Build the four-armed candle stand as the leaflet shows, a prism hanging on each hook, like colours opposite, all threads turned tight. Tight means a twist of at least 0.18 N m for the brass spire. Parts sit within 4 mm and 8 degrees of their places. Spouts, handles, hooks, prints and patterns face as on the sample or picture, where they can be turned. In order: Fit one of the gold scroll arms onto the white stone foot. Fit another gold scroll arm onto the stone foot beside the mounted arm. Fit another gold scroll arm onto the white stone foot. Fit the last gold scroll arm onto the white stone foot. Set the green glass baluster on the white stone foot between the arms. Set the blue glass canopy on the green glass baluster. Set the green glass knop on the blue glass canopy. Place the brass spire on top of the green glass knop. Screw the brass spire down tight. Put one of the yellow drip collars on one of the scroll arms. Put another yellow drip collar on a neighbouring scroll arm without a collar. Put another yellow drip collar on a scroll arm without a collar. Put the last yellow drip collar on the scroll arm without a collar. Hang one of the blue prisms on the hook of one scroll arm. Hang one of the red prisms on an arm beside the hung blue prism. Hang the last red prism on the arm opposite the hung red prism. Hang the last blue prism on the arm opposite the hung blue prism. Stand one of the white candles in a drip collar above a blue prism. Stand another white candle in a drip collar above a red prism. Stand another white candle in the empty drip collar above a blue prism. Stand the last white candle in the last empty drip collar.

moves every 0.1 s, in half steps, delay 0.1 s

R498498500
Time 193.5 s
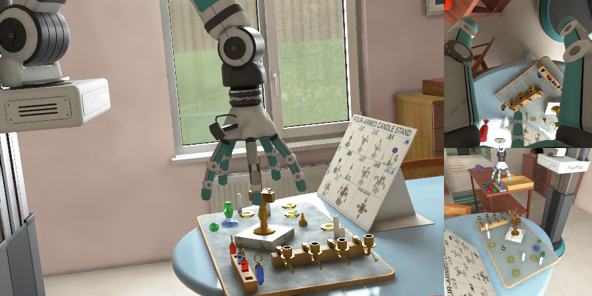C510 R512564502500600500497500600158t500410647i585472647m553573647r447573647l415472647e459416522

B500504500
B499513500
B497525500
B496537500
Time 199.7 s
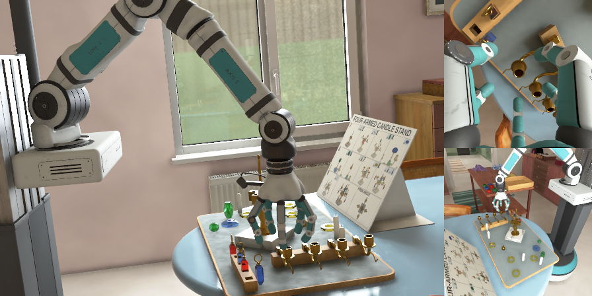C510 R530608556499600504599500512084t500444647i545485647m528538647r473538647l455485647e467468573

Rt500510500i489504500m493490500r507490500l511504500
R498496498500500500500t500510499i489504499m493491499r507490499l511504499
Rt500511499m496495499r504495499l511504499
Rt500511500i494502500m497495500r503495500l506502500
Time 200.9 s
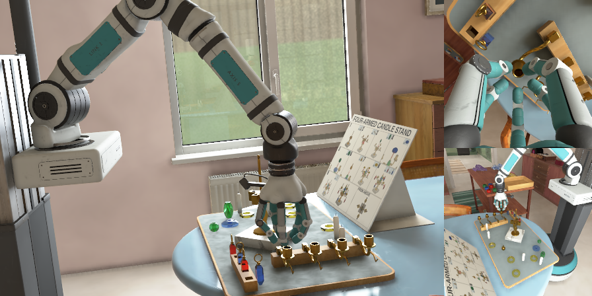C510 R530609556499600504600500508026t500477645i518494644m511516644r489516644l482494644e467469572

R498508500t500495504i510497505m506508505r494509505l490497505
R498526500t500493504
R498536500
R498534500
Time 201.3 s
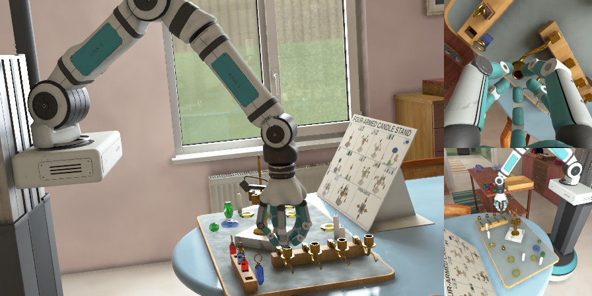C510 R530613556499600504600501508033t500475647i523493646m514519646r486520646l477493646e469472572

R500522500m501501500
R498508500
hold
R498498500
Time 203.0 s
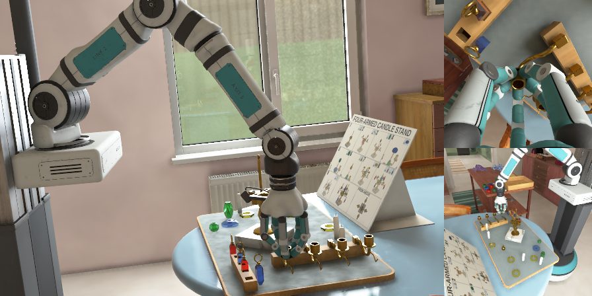C510 R530616556499600504600500508017t500484646i516495647m510513646r490513647l485495647e470473572

R498454500
R494444503500504500500
R490442516500512500500
R481442533500520500500
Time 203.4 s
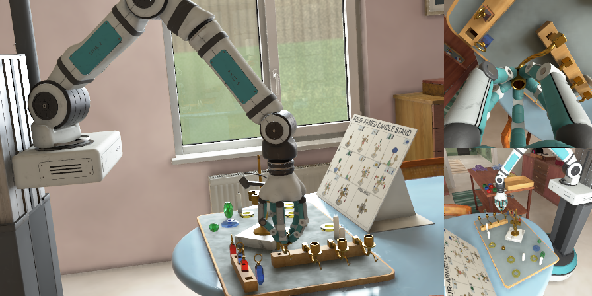C510 R530607557500600504600500506017t500484646i516495647m510514646r490513647l485495646e467468573

R472446549498528500500
R467450558498532502500
R464452565498534502500
R464452567500534500500
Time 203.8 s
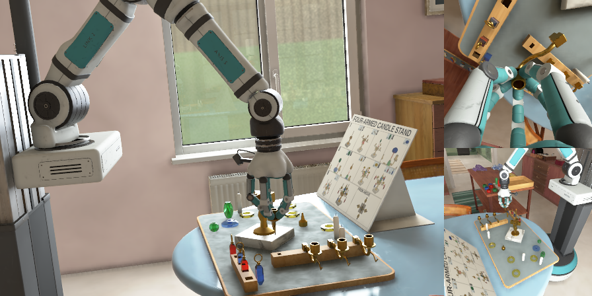C510 R524596568500600502599501484017t500484646i516495647m510513646r490513647l485495646e459458579

R462450567500534500500
R459448570500534502500
R457448570500534502500
R457452570498532500500
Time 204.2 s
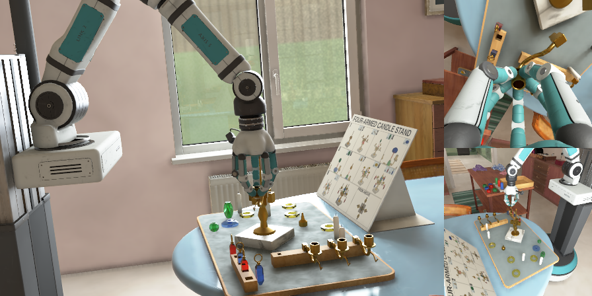C510 R515583586500600501590501456017t500484646i516495647m510513646r490513647l485495646e444447589

R460464565498530500500
R465478556500526500500
R471494543502522500500
R478508530502516502500t500509495r508487491l514506491
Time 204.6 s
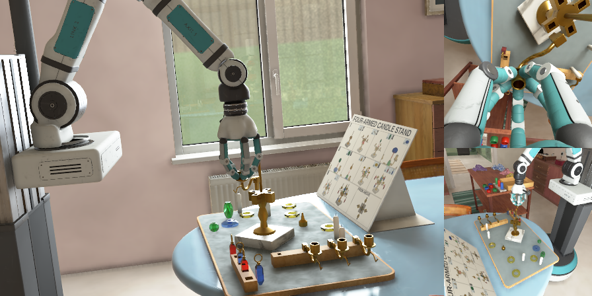C510 R507579599500600500579499439017t500484646i516495647m510513646r490513647l485495646e436443594

R488512516500510502500
R495506505500504500500
hold
hold
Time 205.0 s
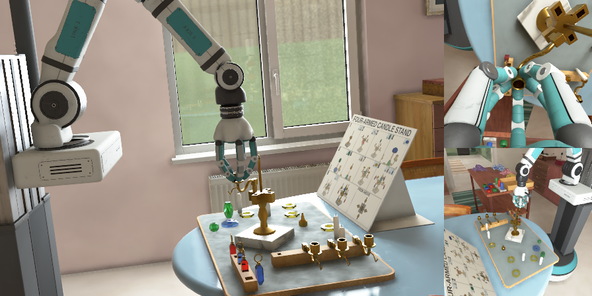C510 R506581601500600499576500435017t500484646i516495647m510513646r490513646l485495646e437443595

R497498496
hold
hold
R499498496
hold
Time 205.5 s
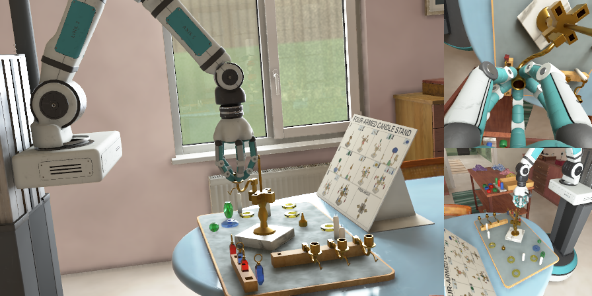C510 R506581601500600500576500436017t500484646i516495647m510513646r490513646l485495646e437443595

hold
R498496498
Ri485506491m490489492l514504492
R498498498
R498502498502504500500
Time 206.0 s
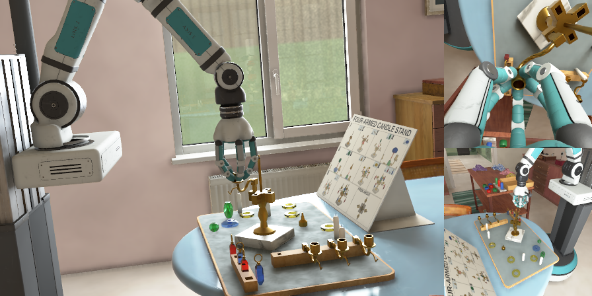C510 R506580601500600500576500436017t500484646i516495647m510514646r490513646l485495646e437443595

R500506500502506502500
R500508498500504500500
R498508498500502500500
R496510499
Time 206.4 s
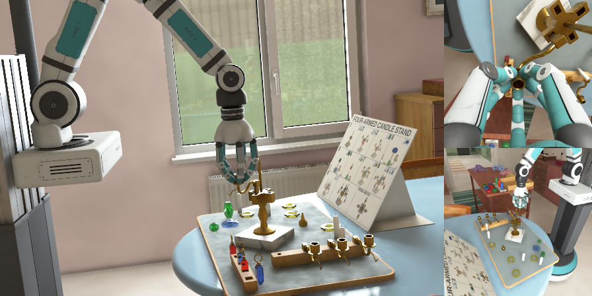C510 R506582601499600500575500433017t500484646i516495647m510514646r490513646l485495646e438444595

R498514498
R498516498l514506492
R498516498
R497516496m492488492r510487491l516507490
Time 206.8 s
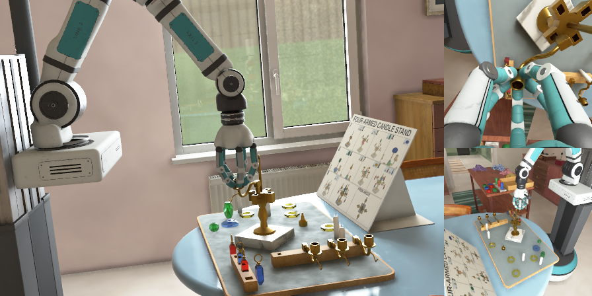C510 R506585601499600501574501433017t500484646i515496646m509514646r489513647l484495647e440445595

R497514496
R498508498i487503493m493488493r511486490
R498504498
hold
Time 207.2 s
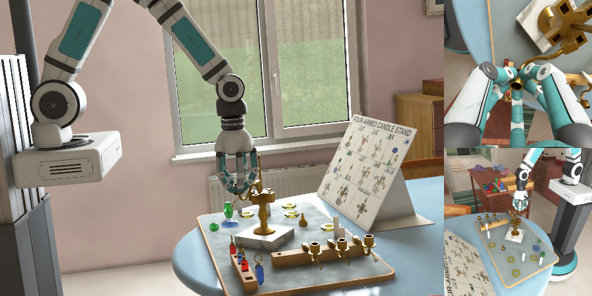C510 R506588601500600501574501433017t500484646i514496645m508514645r488514647l483495648e442446595

R498500498i489502495m494488494r512486490
R498496498
R498482498498498500500
R498468498498496500500l518508489
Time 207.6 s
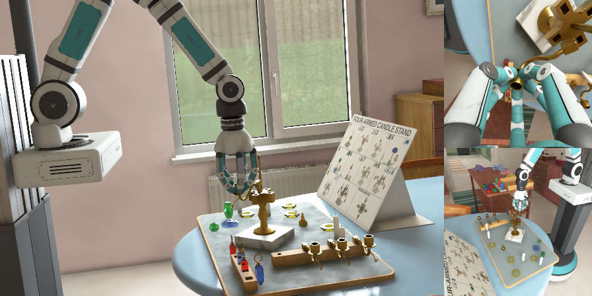C510 R506588601500600501574501433017t500484646i514496645m508514646r488513647l483495648e442446595

R498464498498496500500
R500468498498496500500i487503493m493488492
R500480498i485504491m491488491l515506490
hold
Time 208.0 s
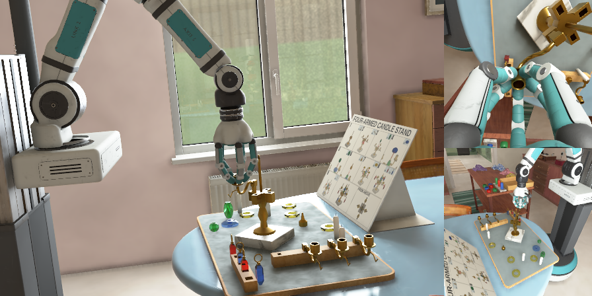C510 R506581601500600500576500435017t500484646i516494647m511513647r491514647l485496646e437443595

R498496498
hold
hold
Rt500508496i485505491m489489492r508486491l515504491
R498500498500504500500
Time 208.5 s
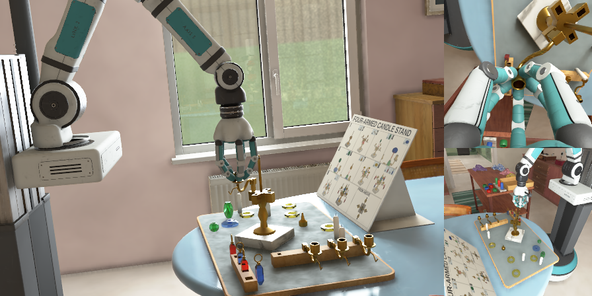C510 R506580601500600500576500435017t500484646i516494647m511513646r491514647l485496646e437443595

R500502500496512503500
R502506502496514503500
R500508500
R498510498
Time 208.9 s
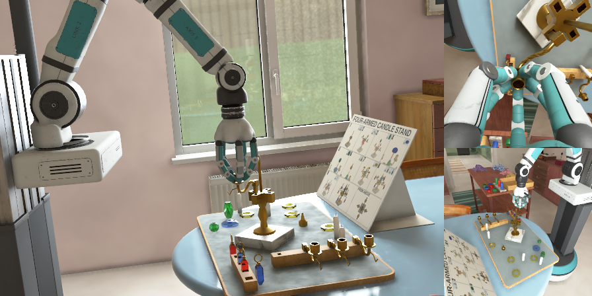C510 R506581601498600498572500430017t500484646i516495647m510513646r490513647l485495646e438444596

R497512496
R498514498i486506492
R498516498
R498516498
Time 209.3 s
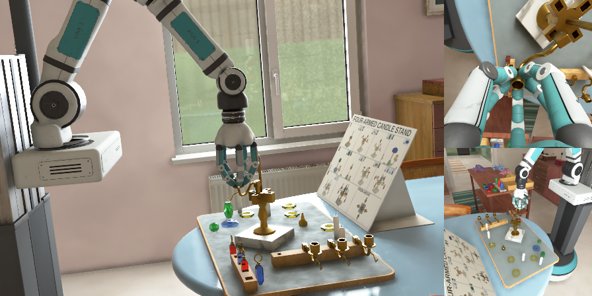C510 R506584601498600498571500430017t500484646i515495646m509513646r490513647l484495647e440445596

R497516496
R498512498i488504494m492489493r511486490l517506490
R498506498
Ri490503495m494489493r512486489l518507489
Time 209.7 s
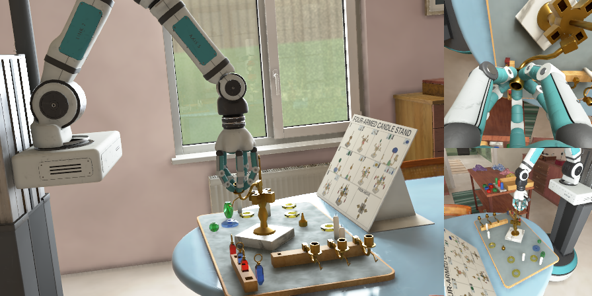C510 R506588601499600498571500430017t500484646i514496645m508514646r488513648l483494648e443446596

hold
hold
R498484498500496500500t499509496i490502496r513485489l519507488
R495468497502492500500
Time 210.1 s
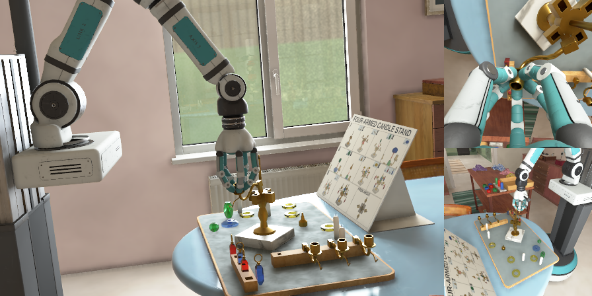C510 R506588601499600499571500430017t500484646i514496645m508514645r488513647l483495647e443446596

R495464495502490500500
R497468496502490500500t499509495i487503493r511486489l517507489
R500480498
hold
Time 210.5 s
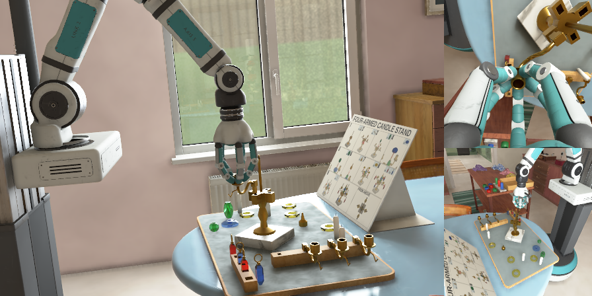C510 R506581601500600500576500435017t500484646i516494647m511513646r491513646l485495646e437443595

hold
R500502498503510504500t499510495i486506492m489491493r508486491l516505491
R500504498505518507500
R500508498
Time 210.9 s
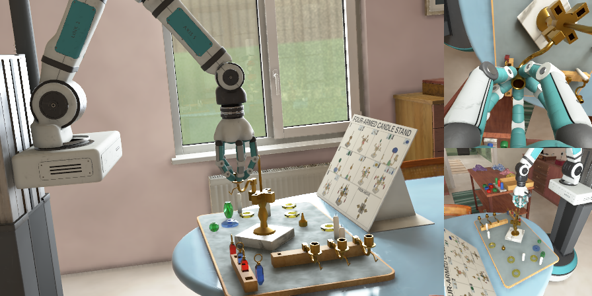C510 R506581601498600501574502433017t500484646i516494647m511513646r491513646l485496646e438444595

R500510498
R498510498
R497512496
R497516496
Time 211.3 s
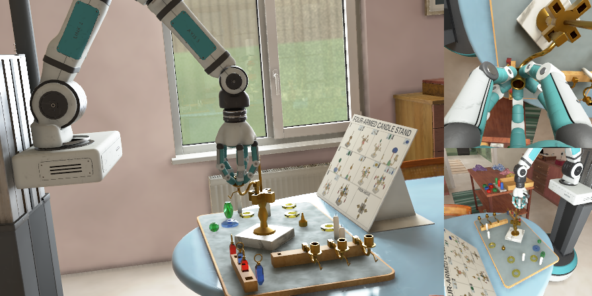C510 R506583601496600503571504430017t500484646i516494647m510513646r490513646l485495646e440445595

R498518498
R498516498
R498514498
Ri489504494m492490493
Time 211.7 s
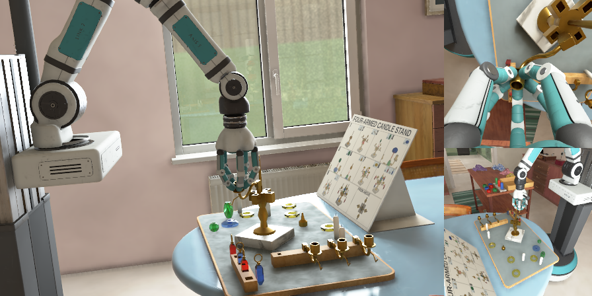C510 R506587600497600503571504430017t500484646i514495645m509514646r489513647l484495647e443446595

R498504498
hold
Rt499509495i490503496m493490494r511485489l518506488
R498496498
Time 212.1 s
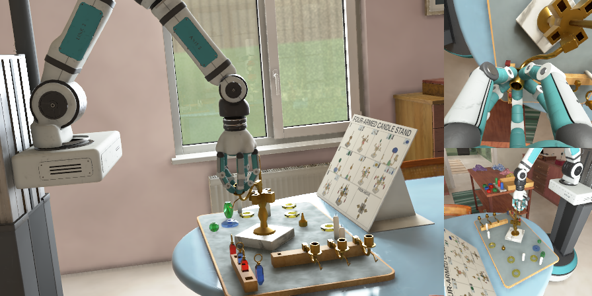C510 R506588600497600503571504430017t500484646i514496645m508514646r488513647l483495648e444446595

R496482499498496498500
R496470501495492497500
R496464501495490497500t499509495i489502495r512485488l518507488
R496468499495490497500
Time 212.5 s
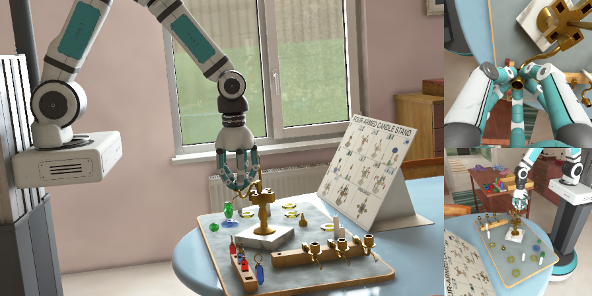C510 R506584601499600501574502433017t500484646i516495647m509514646r489513647l485495646e439444595

R498480498t499509495i487503493r510486490
R500492498500498500500
R500496498t499510494i487505492l516505490
hold
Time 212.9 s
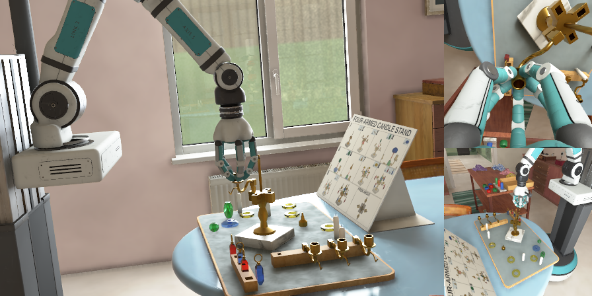C510 R506581601500600500576500436017t500484646i516494647m511513647r491513646l485496646e437443595

hold
hold
Rt499509495m489490492
R498496498
hold
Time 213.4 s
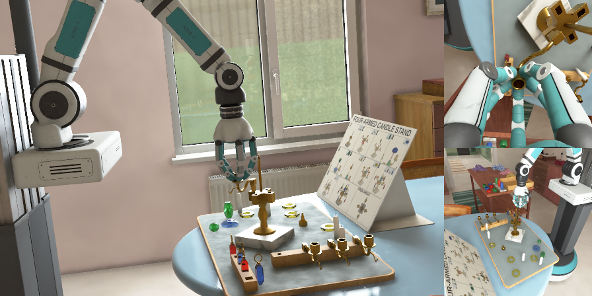C510 R506580601500600500576500435017t500484646i516494647m511513647r491513646l485495646e437443595

hold
hold
R500502498502508500500
R500506498502514500500t499510495i486505492r508486491l516504491
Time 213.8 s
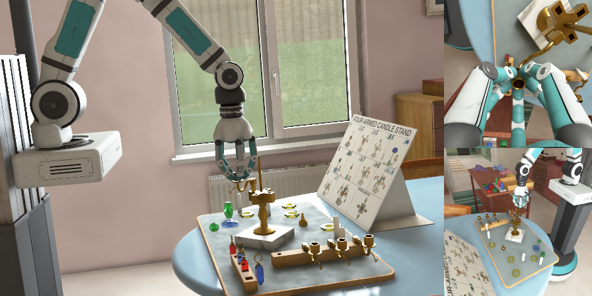C510 R506580601500600500576500435017t500484646i516494647m511513647r491513646l485495646e437443595

R500504498502510500500
hold
hold
R496498501
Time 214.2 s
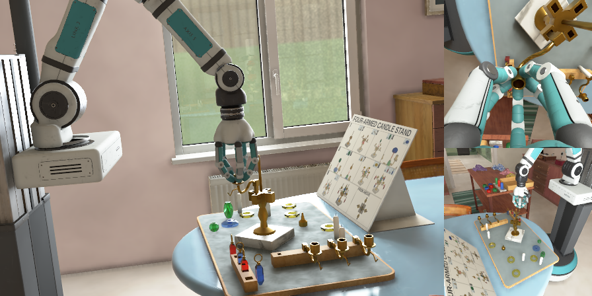C510 R506581601500600501572501430017t500484646i516494647m511513646r490513646l485495646e438443595

R494500501
hold
R498498500
hold
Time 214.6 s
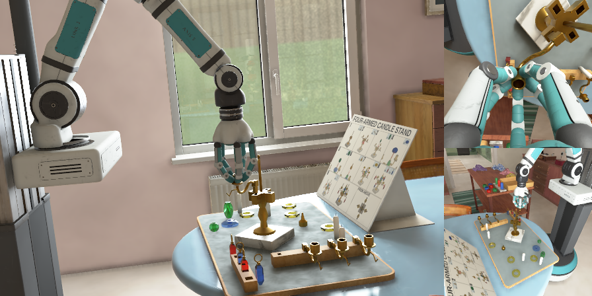C510 R506582601500600501572501430017t500484646i516494647m511513646r490513646l485495646e437443595

hold
R497502496
R497508496i486506492m488491492l515505491
R500512498
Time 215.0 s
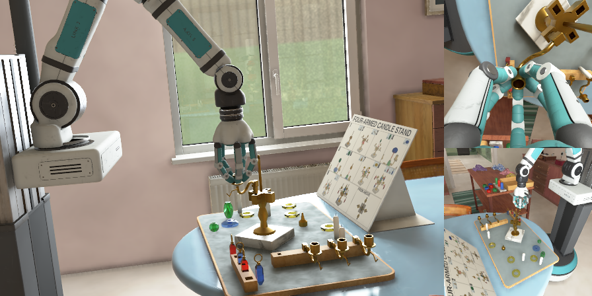C510 R506582601500600501572501430017t500484646i516495647m511513646r490513646l485495646e438444595

R500512498
R497514496
R495514497
R498514498
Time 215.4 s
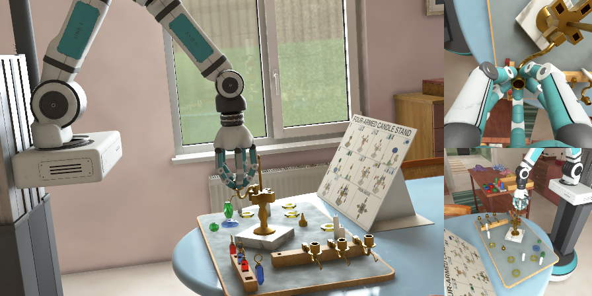C510 R506586601500600501572501430017t500484646i516495647m510514646r490513646l485495646e440445595

R498512498
R498506498
hold
hold
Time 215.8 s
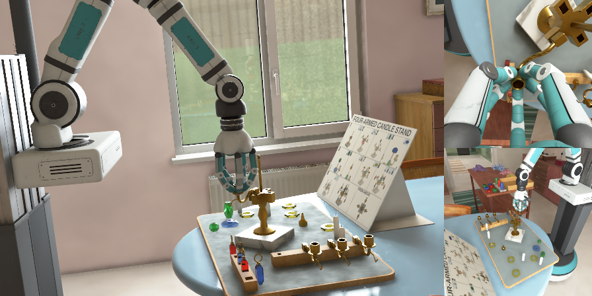C510 R506588601500600501572501430017t500484646i516495647m510514646r490513646l485495646e442446595

R500500498t500505497i492503496m494495496r504493496l508503496
Rt500501500i499500500m500499500r500499500l501500500
Rt500499500i501500500m500501500r500501500l500499500
R498498498i501500500m500501500l500500499
Rt500499499i501500499m500501499r500500499l500500499
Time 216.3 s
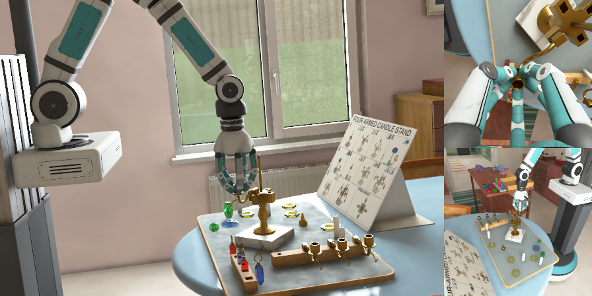C510 R506588601500600501572501430021t500482646i517494647m511515647r489515647l483495647e442446595

Ri501500499m501501499r500500499l500500499
Rt500495500i505498500m503504500r497503500l496498500
Rr497504499l494498499
Rr498504500l495498500
Rr499502500l498499500
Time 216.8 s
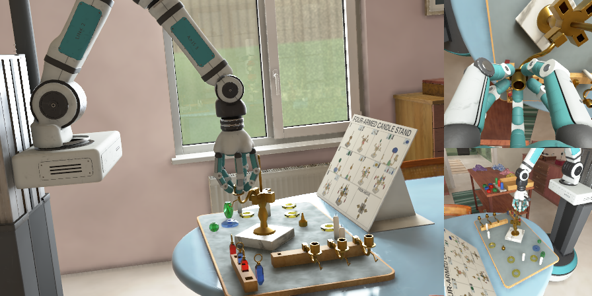C510 R506588601500600501572501430029t500478646i521493647m513518647r487518646l479493646e442446595

hold
Rl500500501
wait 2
R498476498t500497501i502500500m501502500r499502501l498500500
R499456496500498500500
R506456489500494500500t500498500
